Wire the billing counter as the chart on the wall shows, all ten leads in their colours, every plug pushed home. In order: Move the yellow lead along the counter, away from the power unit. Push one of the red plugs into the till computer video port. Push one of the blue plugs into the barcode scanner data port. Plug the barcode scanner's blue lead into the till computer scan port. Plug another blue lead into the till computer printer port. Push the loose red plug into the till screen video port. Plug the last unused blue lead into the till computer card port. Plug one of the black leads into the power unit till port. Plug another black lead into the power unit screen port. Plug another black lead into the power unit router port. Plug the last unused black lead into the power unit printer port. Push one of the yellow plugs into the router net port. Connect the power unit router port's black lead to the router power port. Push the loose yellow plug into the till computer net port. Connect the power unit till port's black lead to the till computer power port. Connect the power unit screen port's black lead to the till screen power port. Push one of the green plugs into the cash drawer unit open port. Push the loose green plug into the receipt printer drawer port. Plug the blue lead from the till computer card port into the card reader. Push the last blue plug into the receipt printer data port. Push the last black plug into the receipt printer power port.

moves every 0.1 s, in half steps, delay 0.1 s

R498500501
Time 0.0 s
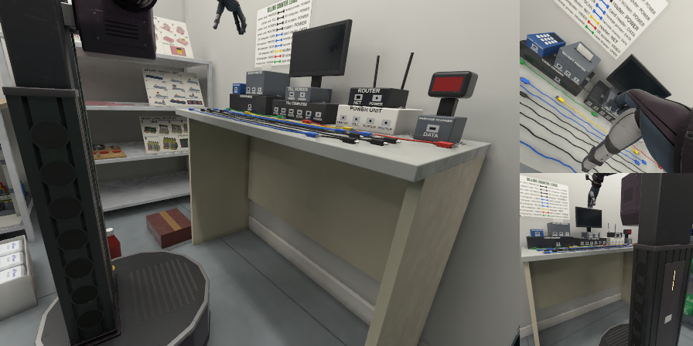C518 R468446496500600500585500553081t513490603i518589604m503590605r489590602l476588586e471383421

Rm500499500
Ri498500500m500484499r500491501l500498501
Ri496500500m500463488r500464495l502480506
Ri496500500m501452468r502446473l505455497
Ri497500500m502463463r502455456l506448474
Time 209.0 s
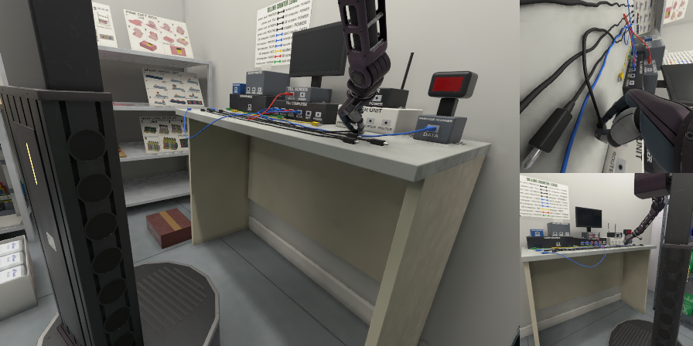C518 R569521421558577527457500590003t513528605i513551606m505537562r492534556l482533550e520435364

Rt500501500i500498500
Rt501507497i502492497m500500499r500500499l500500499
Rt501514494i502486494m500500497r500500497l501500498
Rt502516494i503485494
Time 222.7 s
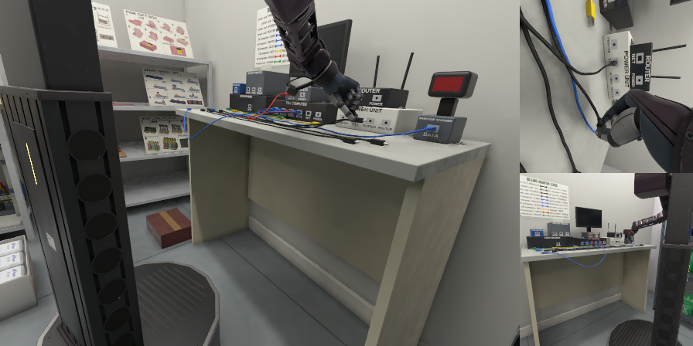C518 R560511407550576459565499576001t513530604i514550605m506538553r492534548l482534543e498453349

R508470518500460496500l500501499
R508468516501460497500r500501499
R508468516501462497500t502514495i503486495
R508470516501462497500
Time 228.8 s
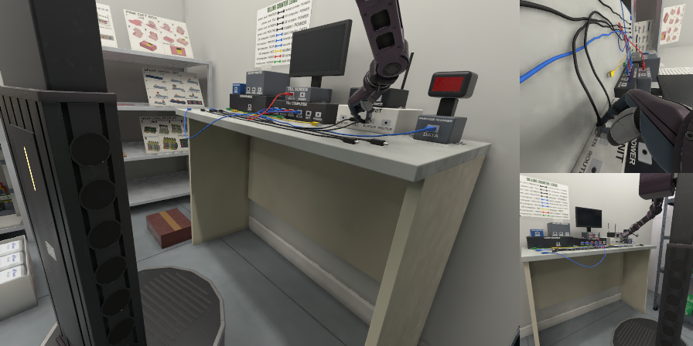C518 R578514432552577537440501580001t514530604i514550605m506538553r492536547l482535542e526440366

R506498508
R506498508
R506498508
hold
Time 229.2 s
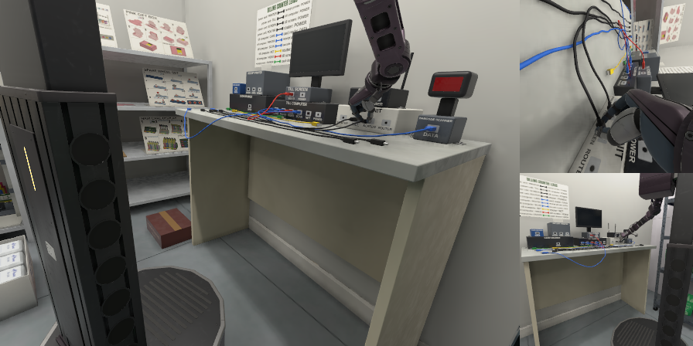C518 R579514433551577538440501580001t515530604i515550605m506538553r492536547l482535542e526441368

R504498505
R504498505
hold
hold
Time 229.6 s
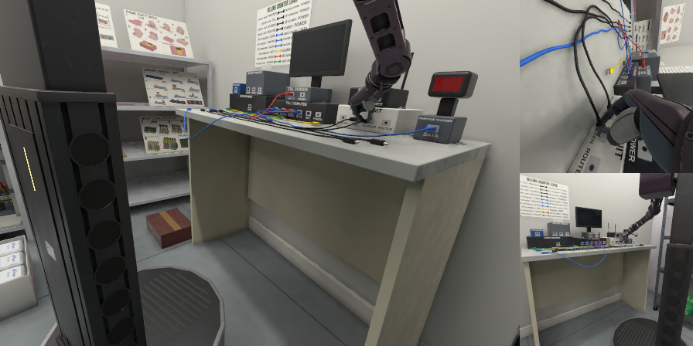C518 R579514433551577537440501580001t515530604i515550605m506538553r492536547l482535542e527441369

R506498504t500518493i502482492
R510498507t500520491i502480491
R511498508
R511498510i502480490
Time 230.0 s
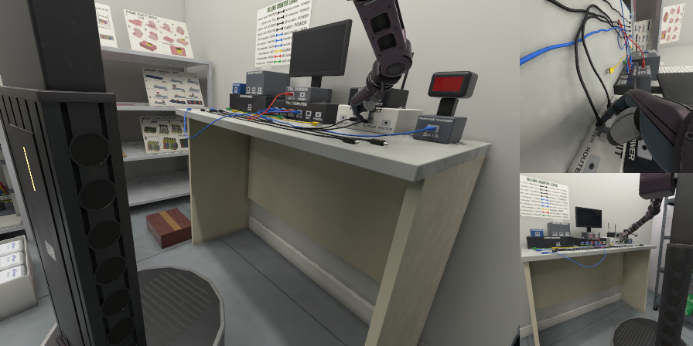C518 R580514433551577537440501580000t515531604i517549605m506538553r492536547l482535542e527442370

R511498510
R514498511
hold
hold
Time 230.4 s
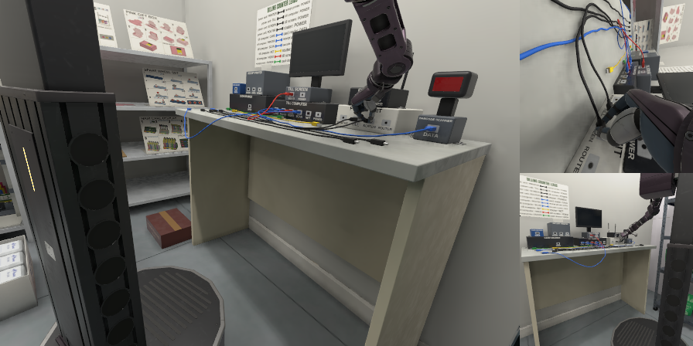C518 R580513433551577538440501580000t515530604i514549604m506538553r492536547l482535542e527442371

R513500509
hold
hold
hold
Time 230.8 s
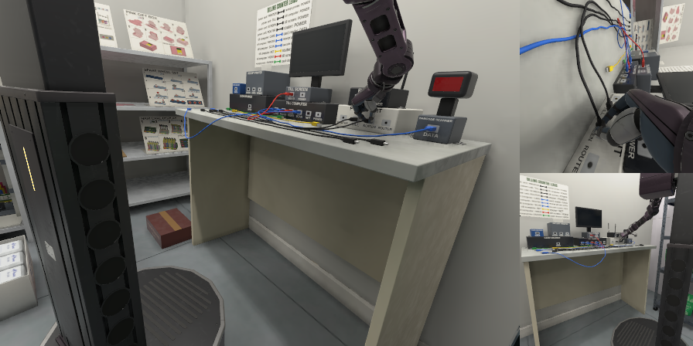C518 R580514434551577538439501580000t515530604i514549604m506538553r492536547l482535542e527442372

hold
Rt499511496i502490496
Rt500499500i500499500
Rt500498500i500502500
Rt500497500i500502500
hold
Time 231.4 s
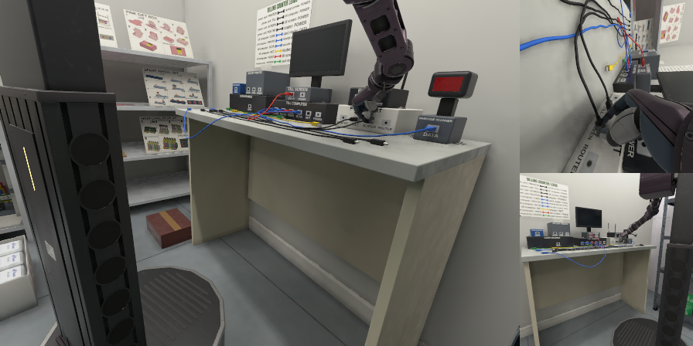C518 R582513434551577538440501580003t516529604i513552604m506538553r492536547l482535542e527442372

hold
R492492497t500499500
R483482492
R479474488
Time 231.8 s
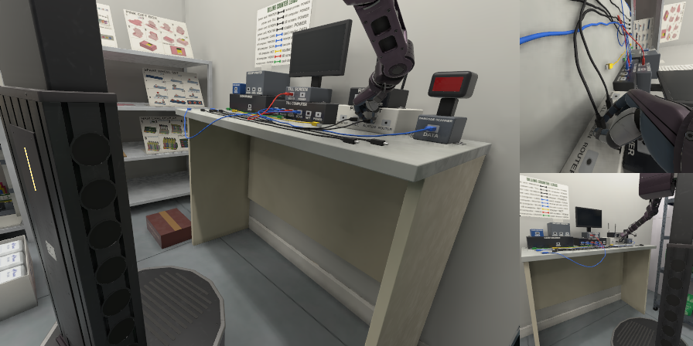C518 R582513435552577537440501580005t516527604i514553604m506538553r492536547l482535542e527442372

R480468490503500501500t499497500i499500500m500499502r500500501l500500501
R486472493t498497501i499501501m500499505r500498503l500499503
Ri499502501r500497504l501498505
Rt498498500i500502501r500499504l500499503
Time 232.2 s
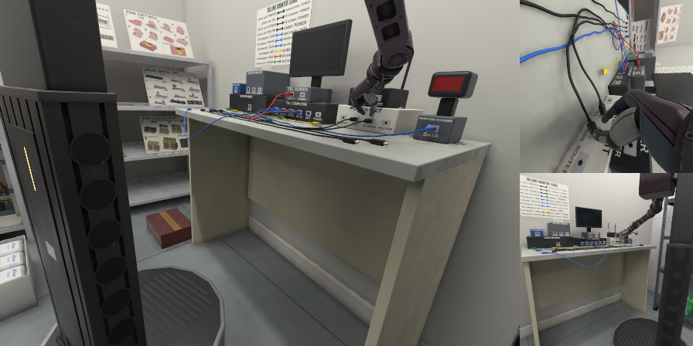C518 R578508432552577538440500580008t515524604i513553605m506537556r492535549l482535544e528437364

R498498501m500500502r500500503l501498503
Ri500501500r500500502l500499502
Rm500500502r500500502l501499502
R496498502
Rm499500502r500500502l500500502
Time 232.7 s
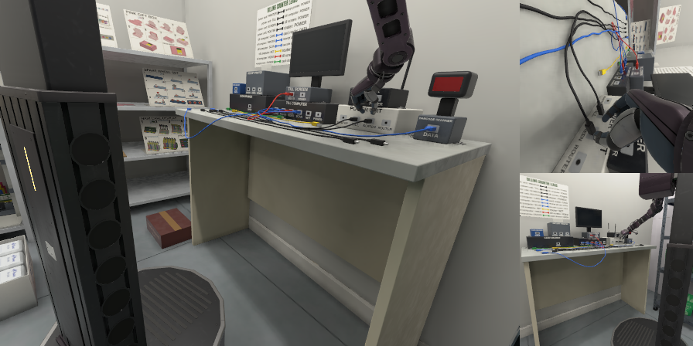C518 R578507432551577538440500580010t513523604i513555605m506536559r492534553l482533549e528436364

hold
Rm500500502
Rm500500502r500500501
R497498499499502498500
R495498494499508498500
R489498485500518500500
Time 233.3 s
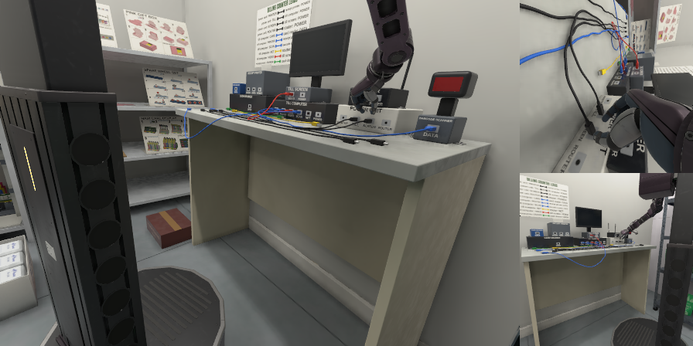C518 R578507432552577538441501581010t513523604i513555605m505536562r492534555l482533550e528436364

R483496473500528500500
R479496464500536500500
R476496458500540500500
R476496458502542499500
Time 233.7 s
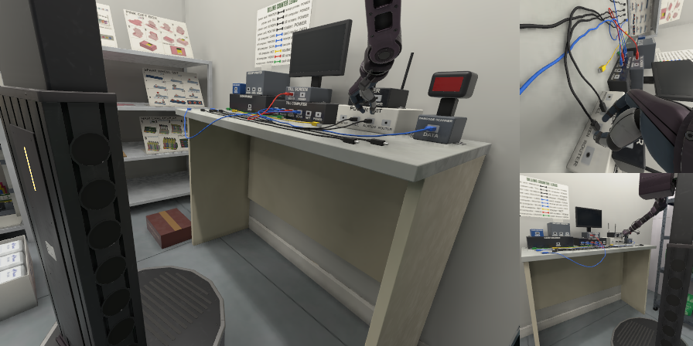C518 R575507425559577524461500592010t513523604i513555605m505536562r492534555l482533550e526431354

R479496459502542499500
R481498458499542498500
R483498459500542500500
R485500458500542500500
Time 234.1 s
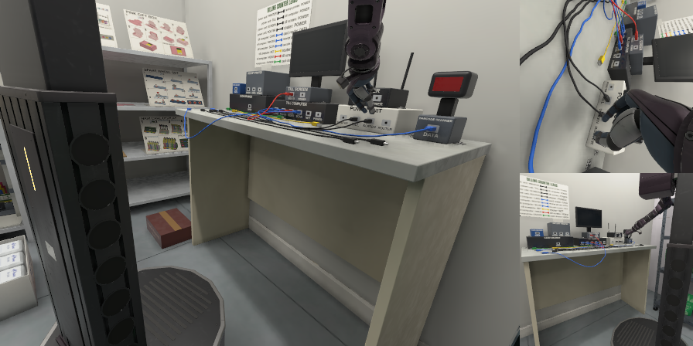C518 R572506416564576507489500599010t513523604i513555605m505536562r492534555l482533550e522429346

R485500458500542500500
R484500457499542498500
R485498458499542498500e491494485
R485500458499542498500
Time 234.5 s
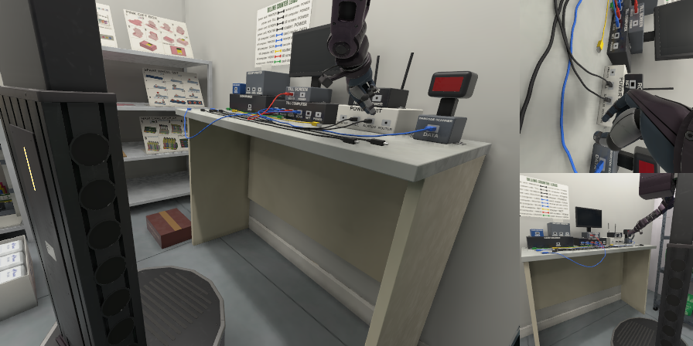C518 R569506407563576488518500598010t513523604i513555605m505536562r492534555l482533550e519429341

R485500458500540500500
R487500458500542500500
R487502458500542500500
R486508460500542500500
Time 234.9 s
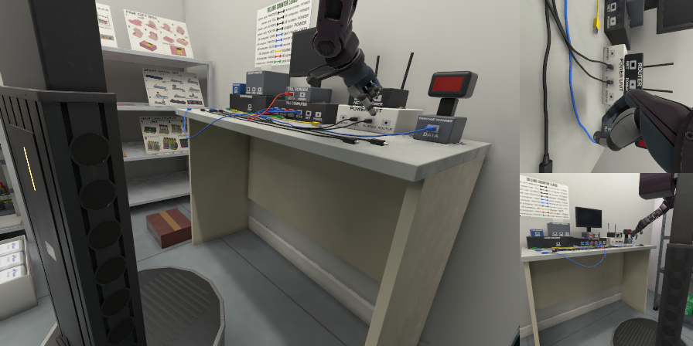C518 R566507398558576472545499590010t513523604i513555605m505536562r492534555l482533550e517429339

R487516462500542500500
R488522464499542498500
R488524466497542499500
R487526468498542501500
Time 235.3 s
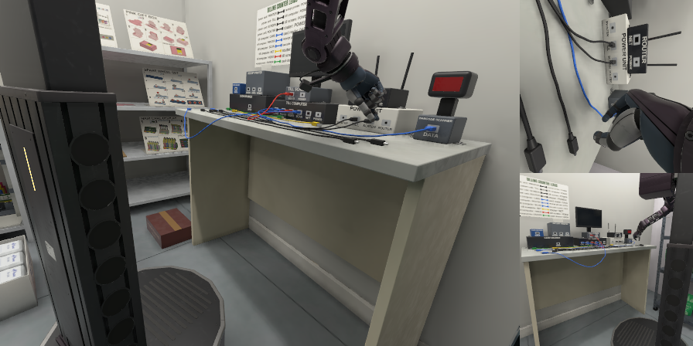C518 R564510390548576456568499573010t513523604i513555605m505536562r492534555l482533550e512437338

R490520474500534500500
R492516482500524500500
R495508489499514498500
hold
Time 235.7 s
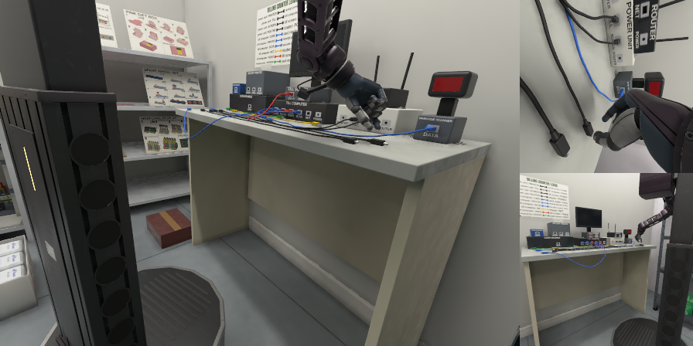C518 R562514385539576449580500560010t513523604i513555605m505536562r492534555l482533550e509443339

hold
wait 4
R502506499
R504516498501500502500
R505526497
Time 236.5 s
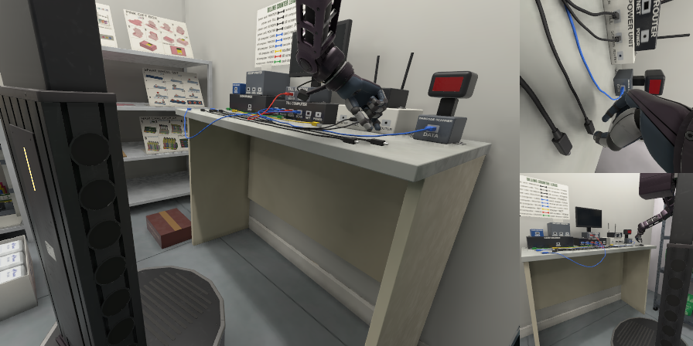C518 R563515385539576448580499559010t513523604i513555605m505536562r492534555l482533550e509444339

R505530497499498503500
R504526498
R502516499
R499508498
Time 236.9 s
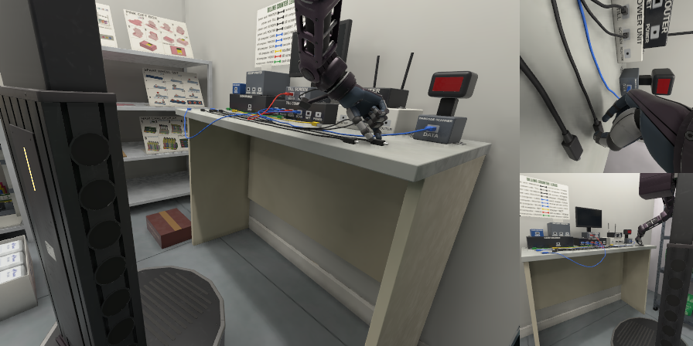C518 R564520384538577448580501560010t513523604i513555605m505536562r492534555l482533550e508447341

hold
hold
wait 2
Rt499504500i500496500
hold
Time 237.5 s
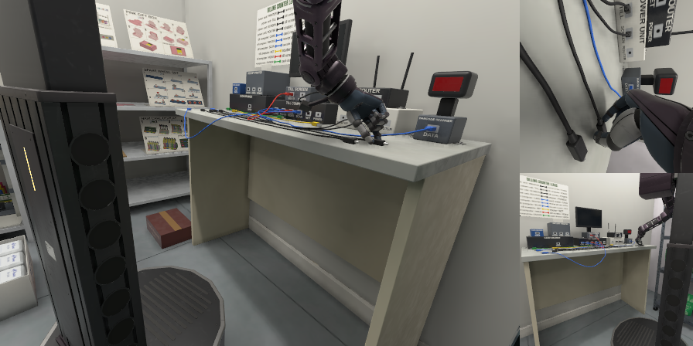C518 R564521384538577448580501560010t513523604i513555605m505536562r492534555l482533550e507447341

Ri500496500
Rt500503500i500496500
Rt500503500i500496500
Ri500496500
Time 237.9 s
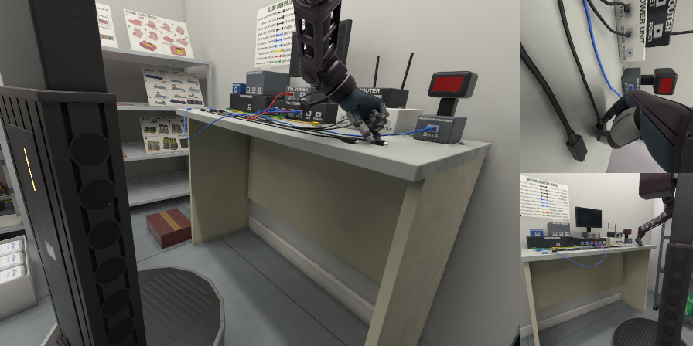C518 R564521384538577448580501560004t512527604i513551605m505536562r492534555l482533550e507447341

Rt500501500
Rt501508498i502491497m500500499r500500499l500500499
Rt502515495i503485494m500500497r500500497l501500498
Rt502517493i503484492
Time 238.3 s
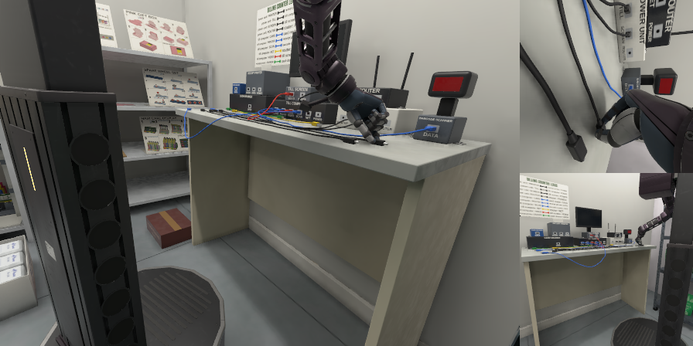C518 R564521384538577448580501560002t512528604i514549605m505536562r492534555l482533550e507447341

R499496503t502518493i503483493m500500497l501501498
R499488503m500500497r500500498l501500498e510488498
R500476504500496500500r500500498e516474492
R502470508500488500500t505516494i496484492m500500497r500500498l500500498
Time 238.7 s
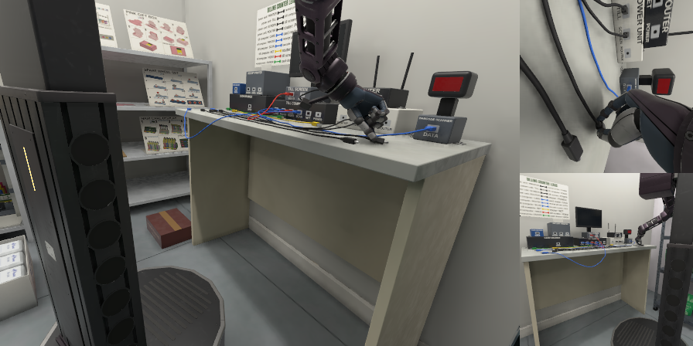C518 R564519384538577449580500560000t510531603i523546605m505537558r492534552l483533547e508446340

R505462515500476500500t508514495i493484492r500500498l500500498
R506462522500466500500t507513496i495485493m500500498r500500498
R507464525500460500500i502482492m500500498r500500498l500500498
R509466524500458500500t504517494r500501498
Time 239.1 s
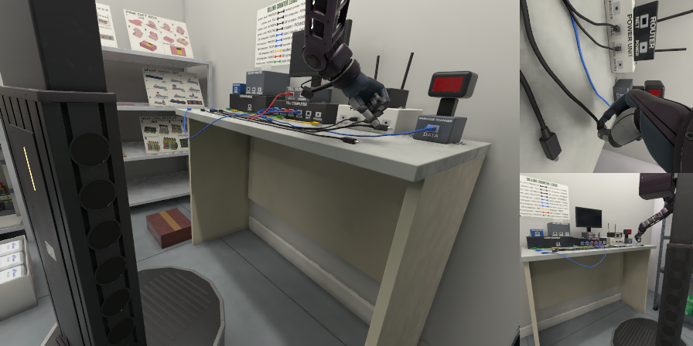C518 R565512388548577458566500575000t509530604i516548605m505537555r492534549l482533545e513435338

R509468524500458500500
R509468524500460500500t503518493m500501499l500501499
R508472523500464500500
R504480518500474500500t502517493m500501499r499501499
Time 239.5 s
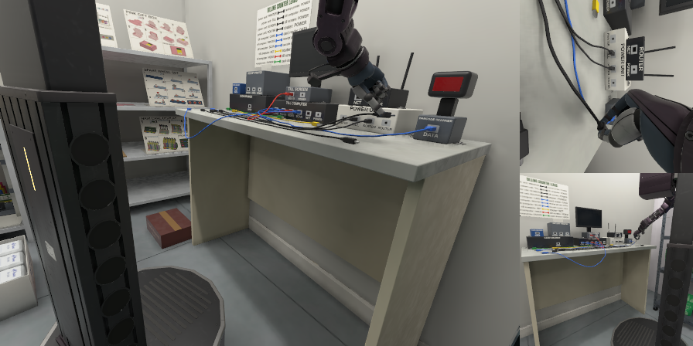C518 R568506392557577470546500589000t508530604i513547605m505537554r492535548l482534544e517426338

R501488511500484500500e512476507
R501494506
hold
Rt505516495r500501499l500501499
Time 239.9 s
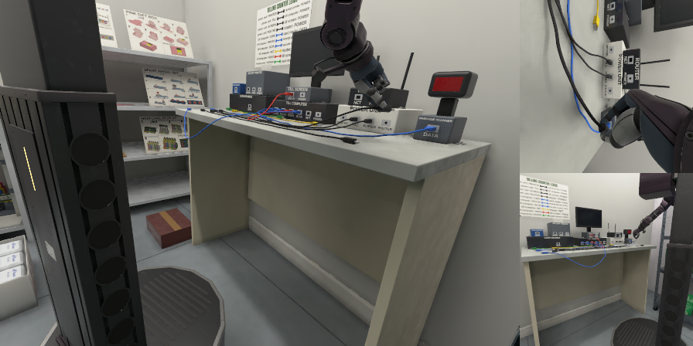C518 R568504394560577476537500593000t504531603i514547605m505538553r491535547l482534543e520420339

hold
hold
B504499500
Rt506516495 B515495501
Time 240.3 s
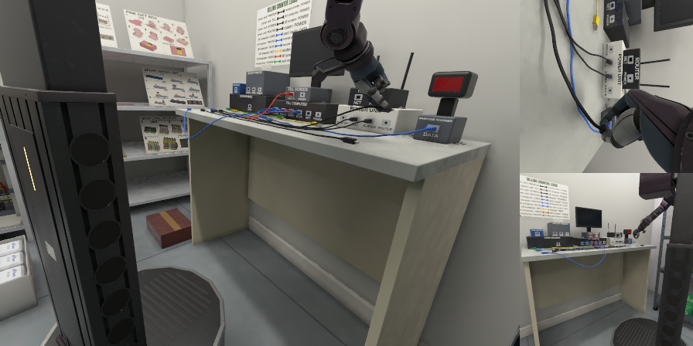C518 R569504394560577476537500593000t502531603i514545604m505538553r491536547l482535542e520421339

B526490502
B530489502
B523492502
hold
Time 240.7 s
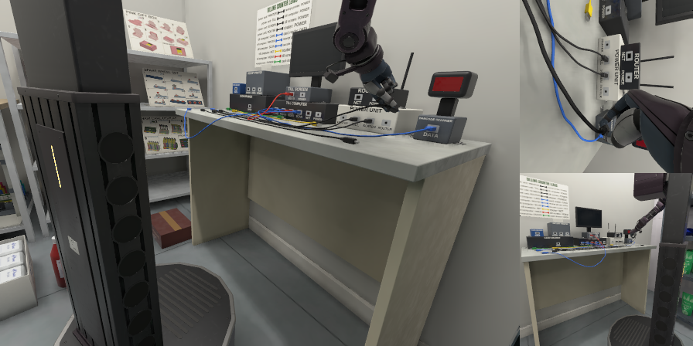C518 R579505403559577476536501593000t499532602i514543604m505538553r491536547l482535542e530421347

Rt514516496
hold
R494496496
hold
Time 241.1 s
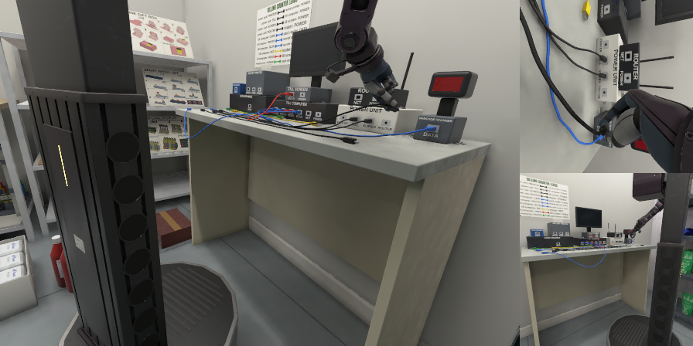C518 R577504402560577477536500593000t499532602i515543604m505538553r491536547l482535542e530420347

hold
hold
hold
hold
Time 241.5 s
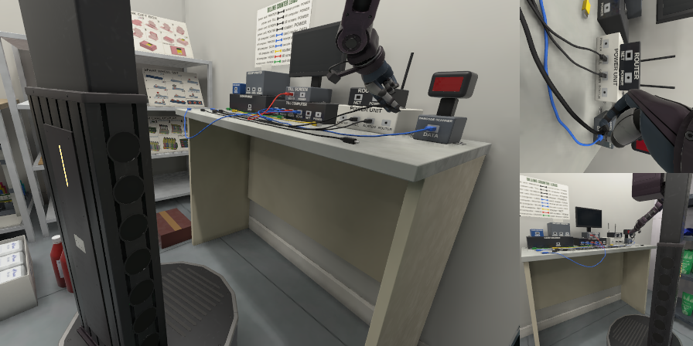C518 R578504402560577477536500593000t500532602i515543604m505538553r491536547l482535542e530420347

hold
hold
hold
hold
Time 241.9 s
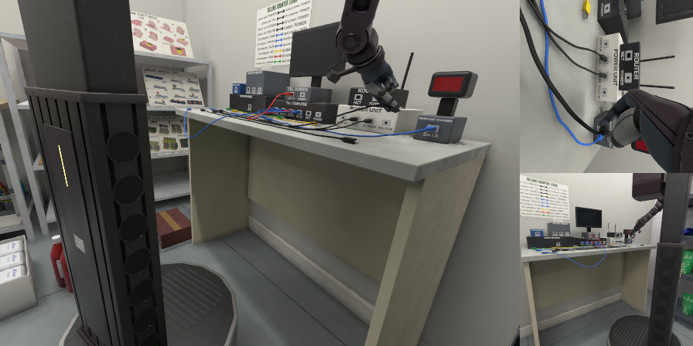C518 R578504402560577477536500593000t500532602i515543604m505538553r491536547l482535542e530420347

hold
hold
R497500504500494500500
R494502507500488500500
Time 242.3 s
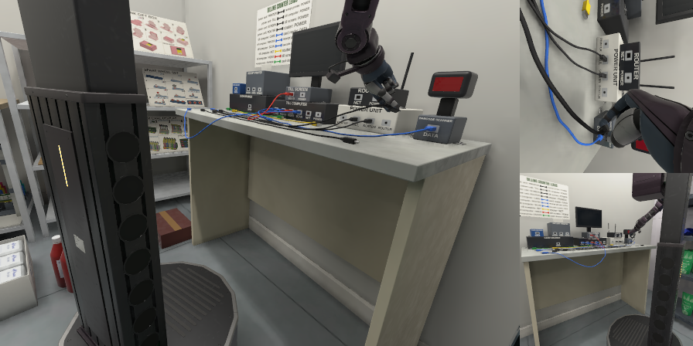C518 R578504402560577477535500594000t500532602i515543604m505538553r491536547l482535542e530420347

R490504511500476500500
R488506517500468500500
R486508518500462500500
R487508519500460500500
